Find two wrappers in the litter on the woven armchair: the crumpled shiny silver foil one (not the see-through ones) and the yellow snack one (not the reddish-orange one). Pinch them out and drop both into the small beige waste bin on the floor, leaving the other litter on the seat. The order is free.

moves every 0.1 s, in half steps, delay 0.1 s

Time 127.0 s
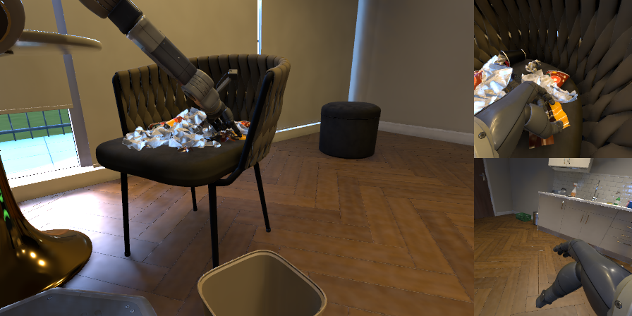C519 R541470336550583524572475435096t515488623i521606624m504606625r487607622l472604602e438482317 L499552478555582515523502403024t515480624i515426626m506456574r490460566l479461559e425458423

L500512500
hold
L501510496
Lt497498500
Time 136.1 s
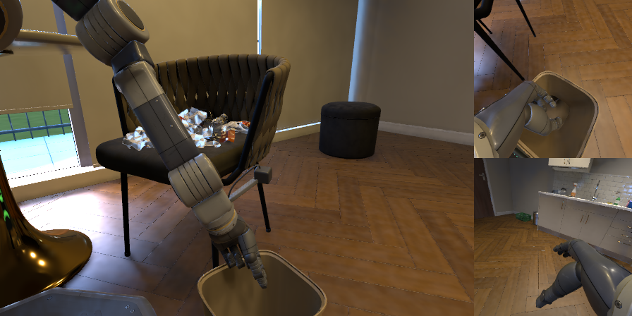C519 R541470336550583524572475435096t515488623i521606624m504606625r487607622l472604602e438482316 L510594358543582461495459409012t515472624i516434626m506457574r490459565l479461558e446483382

Lr500501501
hold
hold
hold
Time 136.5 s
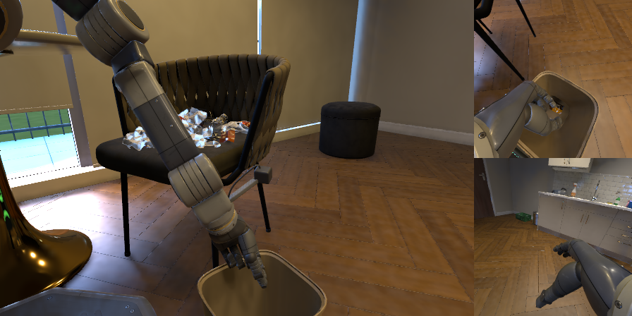C519 R541470336550583524572475435096t515488623i521606624m504606625r487607622l472604602e438482316 L510594358543582461495459409012t515472624i516434626m506457574r490460566l478461559e446483382

hold
hold
hold
L496480499t500504500i499496499
L492456499t500513500i499488499
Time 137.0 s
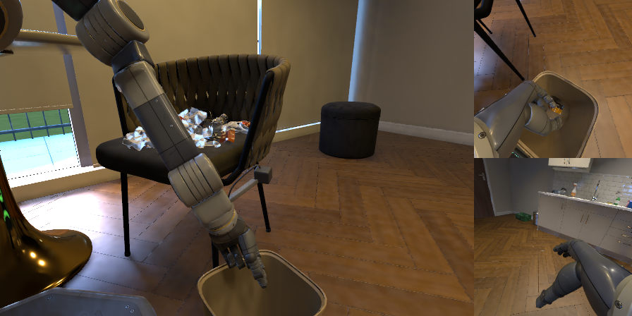C519 R541470336550583524572475435096t515488623i521606624m504606625r487607622l472604602e438482316 L510594358543582461495459409012t515472624i516434626m506457574r490460566l478461559e446483382

L488438500t500513500i499487500
L484426499
L482414501i500497500
L480410500
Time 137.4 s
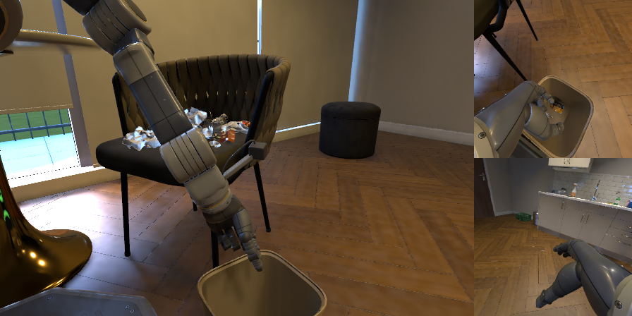C519 R541470336550583524572475435096t515488623i521606624m504606625r487607622l472604602e438482316 L508581357543582461495459409031t515484624i515421625m506457574r490460566l478461559e445478394

L482420499
L486434500
L490450498
L492464499
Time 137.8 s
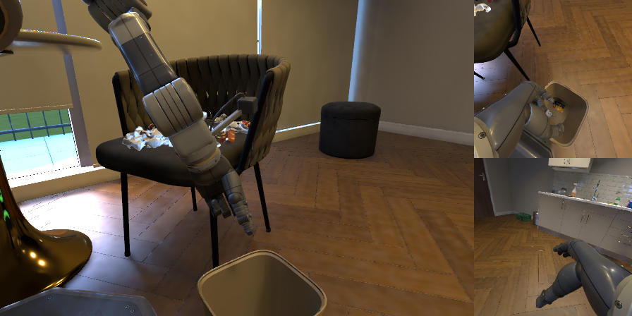C519 R541470336550583524572475435096t515488623i521606624m504606625r487607622l472604602e438482316 L504563358543581461495459409032t515486624i515421625m506457574r490460566l478461559e443470405

L496480499
hold
hold
hold
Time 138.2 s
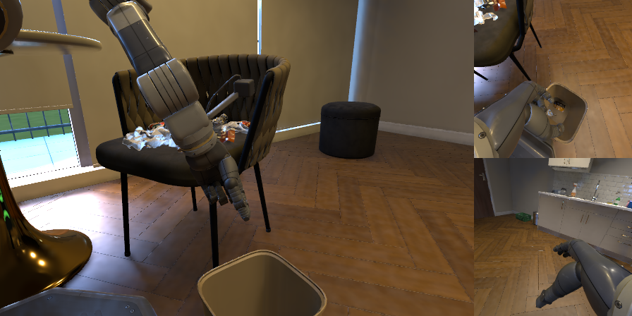C519 R541470336550583524572475435096t515488623i521606624m504606625r487607622l472604602e438482316 L503558358543582461495459409032t515486624i515421625m506457574r490460566l478461559e442468407

hold
hold
hold
hold
